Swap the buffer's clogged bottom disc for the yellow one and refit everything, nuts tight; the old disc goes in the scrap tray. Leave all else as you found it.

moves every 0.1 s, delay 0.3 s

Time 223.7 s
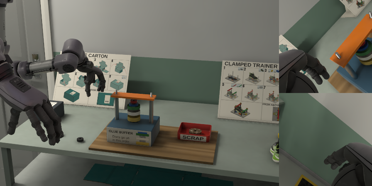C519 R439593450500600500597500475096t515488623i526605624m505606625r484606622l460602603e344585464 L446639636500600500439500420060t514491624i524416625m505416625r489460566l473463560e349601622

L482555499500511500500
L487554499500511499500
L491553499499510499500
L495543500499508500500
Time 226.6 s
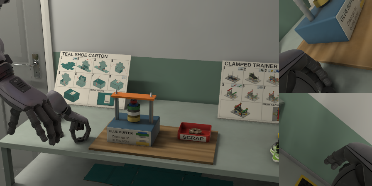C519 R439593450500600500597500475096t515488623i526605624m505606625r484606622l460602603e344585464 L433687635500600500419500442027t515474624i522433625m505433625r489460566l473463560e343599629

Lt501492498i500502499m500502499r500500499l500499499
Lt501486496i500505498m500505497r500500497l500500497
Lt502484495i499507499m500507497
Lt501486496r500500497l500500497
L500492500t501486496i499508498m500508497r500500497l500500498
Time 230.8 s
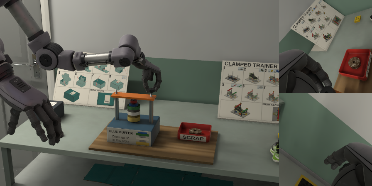C519 R439593450500600500597500475096t515488623i526605624m505606625r484606622l460602603e344585464 L511630635500600500419500442021t515471624i522435625m505435625r488457555l472460551e410592625

L500504500
L500504500
L500505500
L500506500
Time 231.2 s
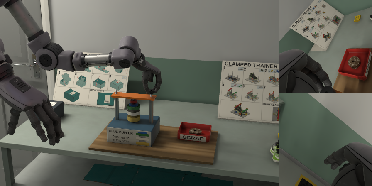C519 R439593450500600500597500475096t515488623i526605624m505606625r484606622l460602603e344585464 L511632635500600500419500442021t515471624i522435625m505435625r488457555l472460551e410592625

L500505500
L500505500
L500504500
L500500500
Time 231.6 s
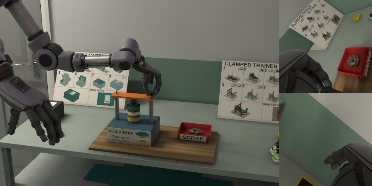C519 R439593450500600500597500475096t515488623i526605624m505606625r484606622l460602603e344585464 L511634635500600500419500442021t515471624i522435625m505435625r488457555l472460551e410592625

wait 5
Lt502487497i500505499m500506498
Lt501495499i500502500m500503499
Lt500501500i500499500m500499500
hold
Lt500501500m500499500
Li500499500m500499500
Lt500502500i500498500m500498500
Lt500504500i500496500m500496500
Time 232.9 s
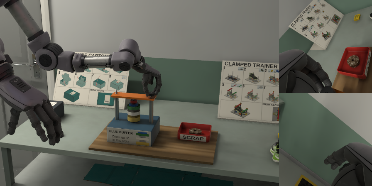C519 R439593450500600500597500475096t515488623i526605624m505606625r484606622l460602603e344585464 L511634635500600500419500442025t514474624i522434625m505433625r488457555l472460551e410592625

Lt500503500i500497500m500497500
Lr500502504l500501503
L500500499i500499500m500499500r500501505l500501504
L499499488i500499500r500501505l500501504
L500498476r500501506l500501505
L512498485i500499500l500501504
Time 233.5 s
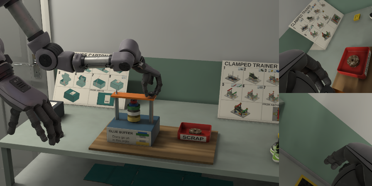C519 R439593450500600500597500475096t515488623i526605624m505606625r484606622l460602603e344585464 L511634635500600500419500442032t514477624i522431625m505430625r488458557l472461552e410592625

L525500507499500501500m500505499r500501504l500501504
L514499533m500504499r500501502
L488499543m500501500
L466502523
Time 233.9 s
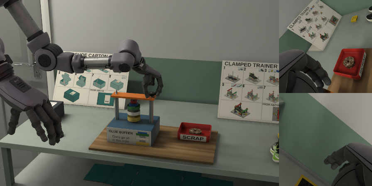C519 R439593449500600500597500475096t515488623i526605624m505606625r484606622l460602603e344585464 L514634630500600500419500442033t514477624i523430625m505428625r489459564l473462558e414589621

L459502502t491496499
L482500475t493492499
L512501457t498498500
L533500471t499500500
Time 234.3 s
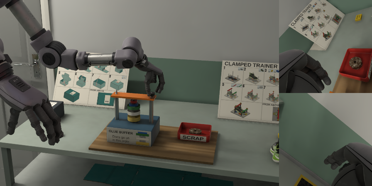C519 R439593450500600500597500475096t515488623i526605624m505606625r484606622l460602603e344585464 L509634641499600500419499441036t517481625i523429625m505429625r489460565l473462559e406594629

L536501497i499509499
L514501529i500502500
L488499543r500500501
L466501523
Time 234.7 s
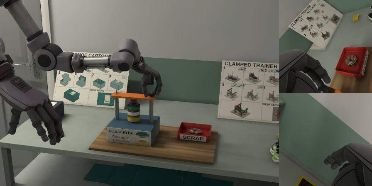C519 R439593449500600500597500475096t515488623i526605624m505606625r484606622l460602603e344585464 L516634631499600500419499442034t515477624i523429625m505429625r489460565l473462559e415589621

L459502502t492494500
L483501473t494492499
L513501456t499498500
L534499471
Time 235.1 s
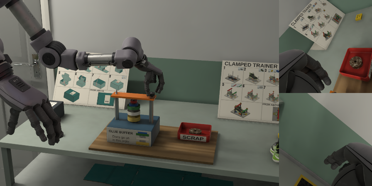C519 R439593450500600500597500475096t515488623i526605624m505606625r484606622l460602603e344585464 L509634641499600500419499441037t517481625i523429625m505429625r489460566l473462559e406594629

L536501497i499509499m500504499
L515501529i500502500m500504499
L488499543
L466501524i500499500
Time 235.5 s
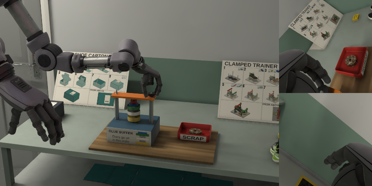C519 R439593449500600500597500475096t515488623i526605624m505606625r484606622l460602603e344585464 L514634630499600500419499441034t515477624i523428625m505428626r489460566l473462559e415589621

L459502501t492494499
L483500473t494492499
L513500456t499498500
L534500471
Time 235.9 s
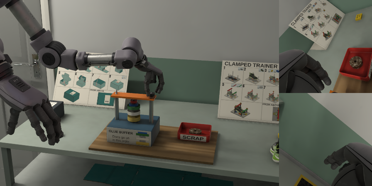C519 R439593450500600500597500475096t515488623i526605624m505606625r484606622l460602603e344585464 L509634641499600500419499441036t517481625i523429625m505429625r489460566l473462559e406594629

L537501497i499510499
L515501529i500503500m500505499
L489499544i500501500m500501500
L466501524i500499500
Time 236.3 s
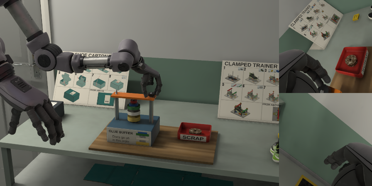C519 R439593449500600500597500475096t515488623i526605624m505606625r484606622l460602603e344585464 L516634631499600500419499442034t515477625i523429625m505428625r489460566l473462559e414589621

L459502502t492495499
L483500473t494493499
L512501455t498498499
L534500471t499500500
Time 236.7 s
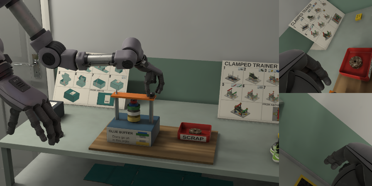C519 R439593450500600500597500475096t515488623i526605624m505606625r484606622l460602603e344585464 L509634641499600500419499441036t517480625i523429625m505429625r489460566l473462559e406594629

L538501497i499511499
L515501529i500503500m500505499
L488499543m500501500
L466501524t499499500i500499500
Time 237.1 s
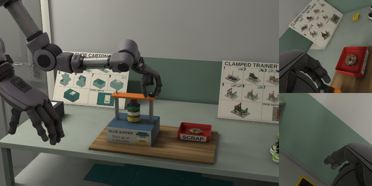C519 R439593449500600500597500475096t515488623i526605624m505606625r484606622l460602603e344585464 L516635631499600500419499442034t515478624i523429625m505428625r489460566l473462559e415589621

L460501501t492493499m500499500
L484500472t494492499
L513501456t498498500
L534500471t499500500
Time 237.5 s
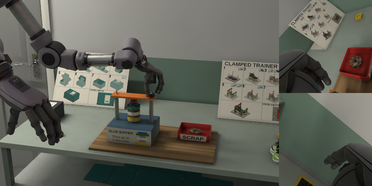C519 R439594450500600500597500475096t515488623i526605624m505606625r484606622l460602603e344585464 L507634640499600500419499442035t516479625i523429625m505429625r489460566l473462559e405594629

L537501497i499510499
L515501529i500502500m500505499
L489499543
L466501523m500501500
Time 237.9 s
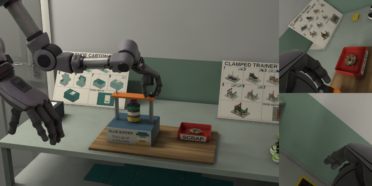C519 R439593449500600500597500475096t515488623i526605624m505606625r484606622l460602603e344585464 L514634630499600500419499442035t514477624i523428625m505427626r489460566l473462559e414589621

L460501501t492494499
L484500473t494493499
L513500456t499498500
L534500471
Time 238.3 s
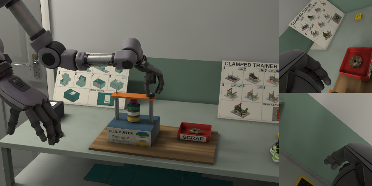C519 R439593450500600500597500475096t515488623i526605624m505606625r484606622l460602603e344585464 L509634641499600500419499441036t517481625i523429625m505429625r489460566l473462559e406594629

L537501497i499510499
L516500528i500502500
L489499543
L467501524
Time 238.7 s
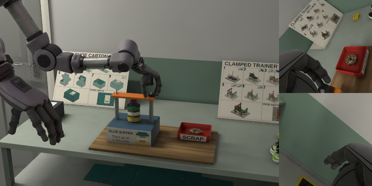C519 R439593450500600500597500475096t515488623i526605624m505606625r484606622l460602603e344585464 L514635630499600500419499441034t515477624i523428626m505427626r489460566l473462559e414589621

L459502502t491498500
L477504479t486496500
L512501458t495498499
L536498471t497499499
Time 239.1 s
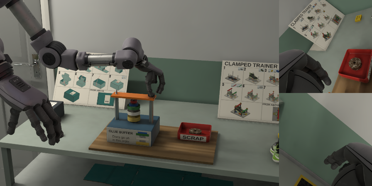C519 R439593449500600500597500475096t515488623i526605624m505606625r484606622l460602603e344585464 L510634639500600499419499441036t522480625i523429626m505429625r489460566l473462559e406594629

L541499490t499500500i499509499
L515501513
L487501518
L478502507i500499500
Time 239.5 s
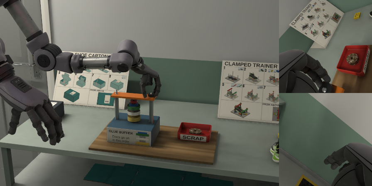C519 R439593450500600500597500475096t515488623i526605624m505606625r484606622l460602603e344585464 L514634630499600500419499441034t514477624i523428626m505427626r489460566l473462559e414589621

Li500499500
hold
L501500499
hold
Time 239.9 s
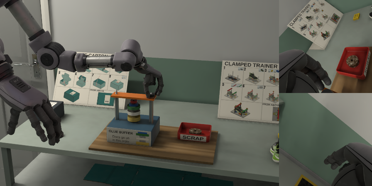C519 R439593450500600500597500475096t515488623i526605624m505606625r484606622l460602603e344585464 L511635636499600500419499442034t515478625i523429626m505429625r489460566l473462559e410592625

hold
Lt500496500i500503500m500503500
Lt500494500i499506500m500505500
Lt500494500m500505500
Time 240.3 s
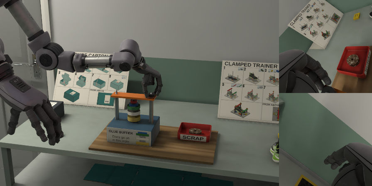C519 R439593450500600500597500475096t515488623i526605624m505606625r484606622l460602603e344585464 L511635636499600500419499442034t515478625i523429626m505429625r489460566l473462559e410592625

Lt500494500i499506500m500505500
Lt500500499i499506500m500505500
Lt501495499i500503499m500502499
Lt502477493i499511496m500509496r500500498l500500499
Lt505462484i499518493m500516492r500500497l500500497
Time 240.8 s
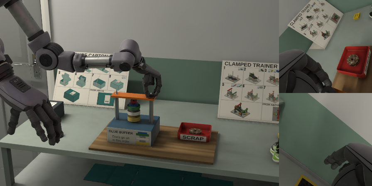C519 R439593450500600500597500475096t515488623i526605624m505606625r484606622l460602603e344585464 L511635636499600500419499442024t514474625i522435626m505435626r489460566l473462559e410592625

L500500500500503499500t506456478i498522491m500519490
L500500501500511499500i498523491r500500497
L501500501500517499500m500519491r500500497l500500498
L501500501500520500500i498524490l500500498
L501500500500521500500t504458478r500500497l500500498
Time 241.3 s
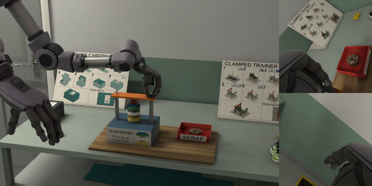C519 R439593450500600500597500475096t515488623i526605624m505606625r484606622l460602603e344585464 L511635636500600500417500444020t514471624i522435625m505437624r489460564l473462557e409592626

L501500500500522500500l500499498
L501500500500520499500r500499497l500499498
L501500499500515499500
L501499498500510500500t497458478i498525490m500516492r500499498l500499498
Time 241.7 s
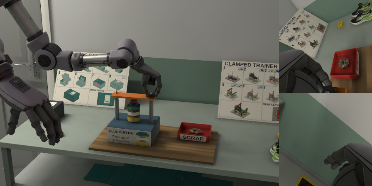C519 R439593450500600500597500475096t515488623i526605624m505606625r484606622l460602603e344585464 L511635636500600500405500469019t519470624i522435625m505438624r489460560l473462554e406593632

L502499498500508500500
L501500499500499500500t495459479r500499498
hold
hold
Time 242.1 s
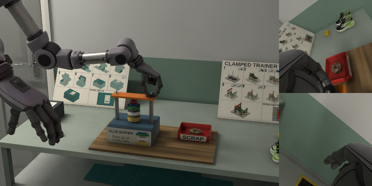C519 R439593450500600500597500475096t515488623i526605624m505606625r484606622l460602603e344585464 L511635636500600500401500487018t522470624i522434625m505439624r488459557l472461552e406593635

hold
hold
Lt497465485i498520493m500513494r500499500l500499499
Lt497486496i499508498m500505498l500499500
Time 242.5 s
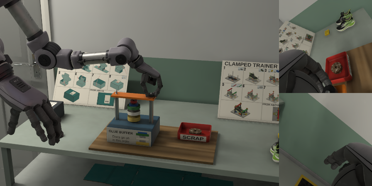C519 R439593450500600500597500475096t515488623i526605624m505606625r484606622l460602603e344585464 L511635636500600500401500483019t520470624i522434625m505438624r488458556l472461551e406593635

Lt500501500i500499500m500501500r500501500l500501500
L500500500m500499500r500501500l500501501
Li500499500
Lt499500500m500499500
Lt499502500i500498500m500497500
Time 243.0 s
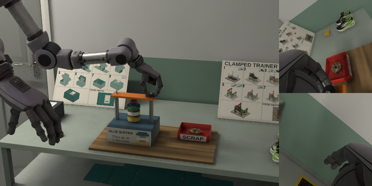C519 R439593450500600500597500475096t515488623i526605624m505606625r484606622l460602603e344585464 L511635636500600500401500484023t521473625i522433626m505438625r488458556l472461551e406593635

Lt498506500i501494500m500492500r500501502l500500502
Lt495508499i501493499m500490499r500501505l500501504
Lt495505499i500496499m500492500r500501505l500501505
Lt497501500i500501500m500498501r500501506l500501505
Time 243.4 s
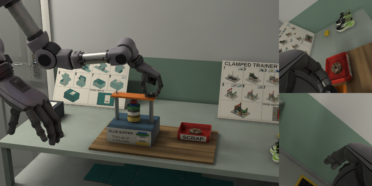C519 R439593450500600500597500475096t515488623i526605624m505606625r484606622l460602603e344585464 L511635636500600500401500484028t520475625i523430626m505434625r488459556l473461552e406593635

Lr500501506
Lt499499500l500500502
Lt499499500l500500501
L500499500
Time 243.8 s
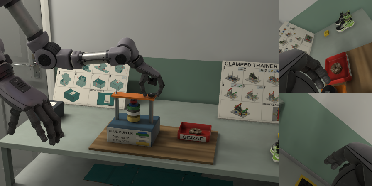C519 R439593450500600500597500475096t515488623i526605624m505606625r484606622l460602603e344585464 L511635636500600500401500484037t516479624i523427626m505427625r489460563l473462558e406593635

L500491500
L499481500
L492472502500499500500
L481469503500497500500
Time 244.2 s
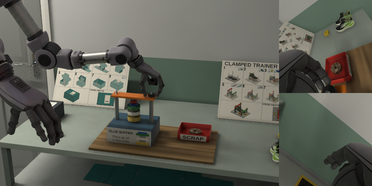C519 R439593450500600500597500475096t515488623i526605624m505606625r484606622l460602603e344585464 L511633636500600500401500484035t515478624i523428626m505428626r489460566l473462559e406593635

L464475506500496500500
L450485508500495500500
L442497510500494501500
L441503510499494501500
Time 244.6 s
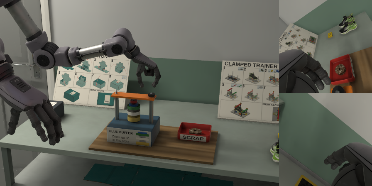C519 R439593450500600500597500475096t515488623i526605624m505606625r484606622l460602603e344585464 L501621638501600500402501480035t515478624i523428626m505428626r489460566l473462559e401595639

L441508510499494501500
L442513510500494501500
L444516510500495501500
L444518510500495500500
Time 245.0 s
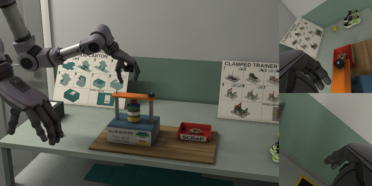C519 R439593450500600500597500475096t515488623i526605624m505606625r484606622l460602603e344585464 L480622641501600500404501473035t515478624i523428626m505428626r489460566l473462559e379599648

L445520510500494500500
L445524508500494501500
L447526508500494501500
L448528509500495500500
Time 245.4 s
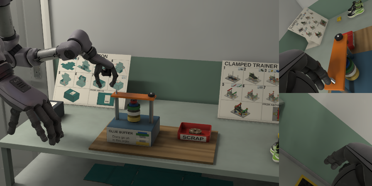C519 R439593450500600500597500475096t515488623i526605624m505606625r484606622l460602603e344585464 L457629645501600500406501465035t515478624i523428626m505428626r489460566l473462559e355596654

L451531509500495500500
L452534508500494500500
L454538507500494500500
L458540506500495500500
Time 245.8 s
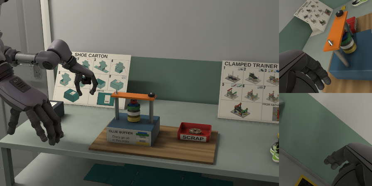C519 R439593450500600500597500475096t515488623i526605624m505606625r484606622l460602603e344585464 L435640648501600500409501458035t515478624i523428626m505428626r489460566l473462559e333589655

L462545506499494501500
L466548506499494500500
L473550505500494500500
L480549503500495500500
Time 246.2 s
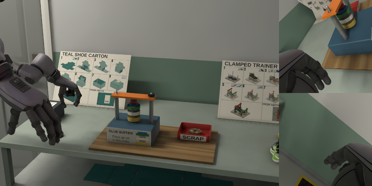C519 R439593450500600500597500475096t515488623i526605624m505606625r484606622l460602603e344585464 L418657650500600500413500451035t515478624i523428626m505428626r489460566l473462559e319583650

L489543501500496500500
L495533501500497500500
L498518501
hold
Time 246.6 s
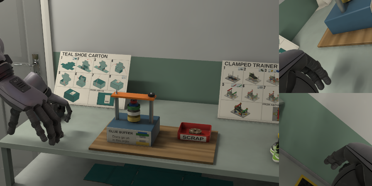C519 R439593450500600500597500475096t515488623i526605624m505606625r484606622l460602603e344585464 L408679652500600500417500444035t515478624i523428626m505428626r489460566l473462559e320585646

hold
hold
L501503496500499500500
L500507493500498500500
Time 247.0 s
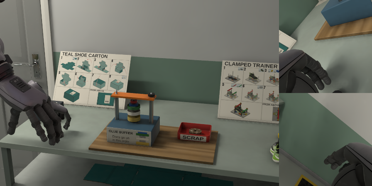C519 R439593450500600500597500475096t515488623i526605624m505606625r484606622l460602603e344585464 L408681652500600500418500443035t515478624i523428626m505428626r489460566l473462559e322586645

L500509494
L500509498
L500508501
L500507500
L500504500
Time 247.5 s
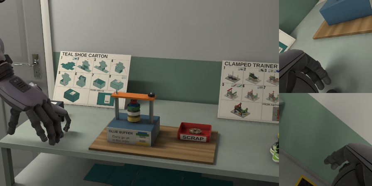C519 R439593450500600500597500475096t515488623i526605624m505606625r484606622l460602603e344585464 L408685650500600500419500442035t515478624i523428626m505428626r489460566l473462559e324588643

hold
hold
Lt500499500i500503500m500502500
Lt500496500i499506500m500506500
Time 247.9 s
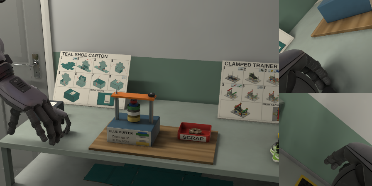C519 R439593450500600500597500475096t515488623i526605624m505606625r484606622l460602603e344585464 L408687650500600500419500442035t515478624i523428626m505428626r489460566l473462559e325589643

Li499506500
Lt500496500i499506500m500506500
Lt500496500i499506499m500506499
Lt500501500m500506499
Lt500499500i500502500m500501500
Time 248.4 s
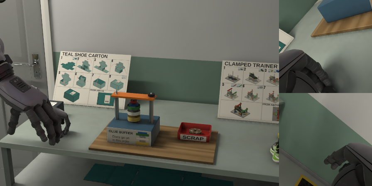C519 R439593450500600500597500475096t515488623i526605624m505606625r484606622l460602603e344585464 L408687650500600500419500442025t515475624i522435626m505435626r489460566l473462559e325589643

L500501500t501492498i500504499m500502499r500499499
Lt501484496i500505498m500503498r500500497l500500497
Lt502482495i499508497m500506497
L500498500r500500497
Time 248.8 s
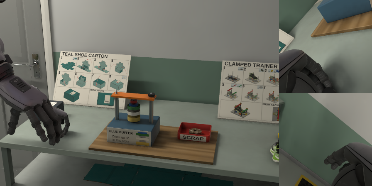C519 R439593450500600500597500475096t515488623i526605624m505606625r484606622l460602603e344585464 L408687650500600500419500442023t515475624i522437626m505437625r489460565l473462559e325589643

L500490500t502485496m500507497r500500497l500500498
L501480500i499509498l500500498
L506467500r500500497l500500498
L511457499
